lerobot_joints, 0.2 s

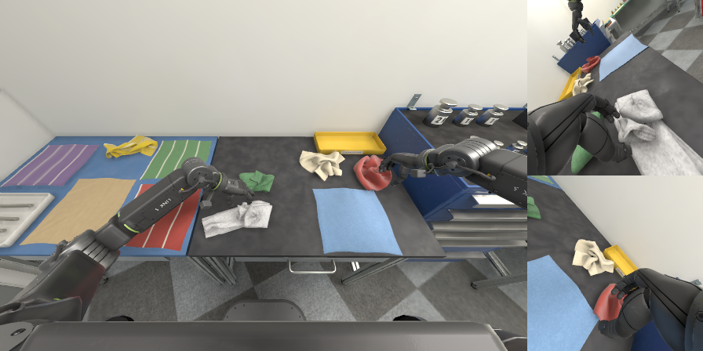R joints 104 85 -116 106 -102 42 -164, 496 -409 953, 0 0 -100, 98 18 0, 44, tips 13 11 104, 18 67 105, 3 68 105, -11 68 102, -23 70 92. L joints 35 38 -47 109 -112 70 154, 449 80 866, 0 0 -100, -26 97 0, 45, tips 12 -11 104, 20 -68 106, 6 -68 105, -8 -34 55, -18 -33 50. Torso joints 730. Base. Head 0 50. Camera 130 -1 1396, 64 0 -77, 0 -100 0
{"right_j1.pos": 104.0, "right_j2.pos": 85.0, "right_j3.pos": -115.8, "right_j4.pos": 106.2, "right_j5.pos": -102.0, "right_j6.pos": 42.0, "right_j7.pos": -164.0, "right_grip.pos": 55, "right_thumb_x.pos": 12.5, "right_thumb_y.pos": 10.8, "right_thumb_z.pos": 104.2, "right_index_x.pos": 17.5, "right_index_y.pos": 67.4, "right_index_z.pos": 105.4, "right_middle_x.pos": 3.4, "right_middle_y.pos": 68.1, "right_middle_z.pos": 105.4, "right_ring_x.pos": -10.6, "right_ring_y.pos": 68.3, "right_ring_z.pos": 102.1, "right_little_x.pos": -23.0, "right_little_y.pos": 70.1, "right_little_z.pos": 91.8, "left_j1.pos": 35.1, "left_j2.pos": 38.4, "left_j3.pos": -47.3, "left_j4.pos": 109.3, "left_j5.pos": -112.5, "left_j6.pos": 69.5, "left_j7.pos": 154.3, "left_grip.pos": 56, "left_thumb_x.pos": 12.4, "left_thumb_y.pos": -10.6, "left_thumb_z.pos": 104.4, "left_index_x.pos": 20.0, "left_index_y.pos": -68.0, "left_index_z.pos": 105.6, "left_middle_x.pos": 5.5, "left_middle_y.pos": -68.2, "left_middle_z.pos": 105.2, "left_ring_x.pos": -8.2, "left_ring_y.pos": -33.5, "left_ring_z.pos": 55.5, "left_little_x.pos": -17.9, "left_little_y.pos": -32.9, "left_little_z.pos": 49.8, "t1.pos": 730.1, "forward.pos": 0.0, "left.pos": 0.0, "turn_left.pos": 0.0, "pan.pos": -0.1, "tilt.pos": 50.1}

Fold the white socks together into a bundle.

{"right_j1.pos": 104.0, "right_j2.pos": 85.0, "right_j3.pos": -115.8, "right_j4.pos": 106.2, "right_j5.pos": -102.0, "right_j6.pos": 42.0, "right_j7.pos": -164.0, "right_grip.pos": 55, "right_thumb_x.pos": 12.7, "right_thumb_y.pos": 10.5, "right_thumb_z.pos": 104.2, "right_index_x.pos": 17.5, "right_index_y.pos": 67.9, "right_index_z.pos": 105.5, "right_middle_x.pos": 3.4, "right_middle_y.pos": 68.0, "right_middle_z.pos": 105.4, "right_ring_x.pos": -10.6, "right_ring_y.pos": 69.0, "right_ring_z.pos": 102.1, "right_little_x.pos": -22.8, "right_little_y.pos": 70.6, "right_little_z.pos": 91.6, "left_j1.pos": 33.5, "left_j2.pos": 37.2, "left_j3.pos": -48.5, "left_j4.pos": 107.4, "left_j5.pos": -114.5, "left_j6.pos": 67.3, "left_j7.pos": 153.1, "left_grip.pos": 56, "left_thumb_x.pos": 12.5, "left_thumb_y.pos": -10.4, "left_thumb_z.pos": 104.4, "left_index_x.pos": 20.0, "left_index_y.pos": -68.2, "left_index_z.pos": 105.6, "left_middle_x.pos": 5.5, "left_middle_y.pos": -68.3, "left_middle_z.pos": 105.2, "left_ring_x.pos": -8.2, "left_ring_y.pos": -33.4, "left_ring_z.pos": 55.5, "left_little_x.pos": -17.3, "left_little_y.pos": -32.9, "left_little_z.pos": 49.9, "t1.pos": 730.1, "forward.pos": 0.2, "left.pos": 0.0, "turn_left.pos": 0.0, "pan.pos": 0.0, "tilt.pos": 50.1}
